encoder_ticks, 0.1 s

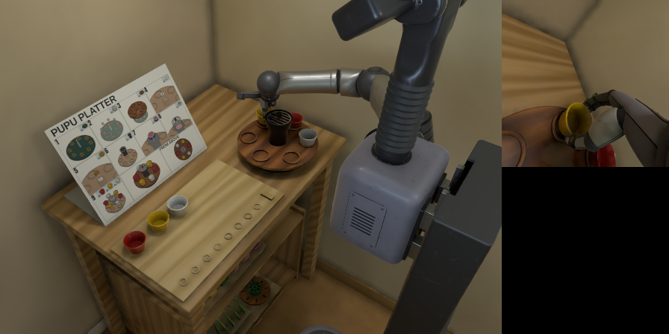R joints 70 57 98 80 43 77 -90, 572 -372 93, 0 0 -100, 50 -86 0, 48, tips 13 9 104, 20 70 105, 5 69 105, -9 36 47. Torso joints 810. Base. Camera -109 624 975, 44 -59 -68, -80 -60 0
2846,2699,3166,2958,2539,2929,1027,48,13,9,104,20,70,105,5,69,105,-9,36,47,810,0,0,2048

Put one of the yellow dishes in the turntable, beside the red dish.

2845,2701,3165,2966,2538,2932,1032,33,14,20,103,19,64,105,5,62,104,-9,36,47,810,0,0,2048
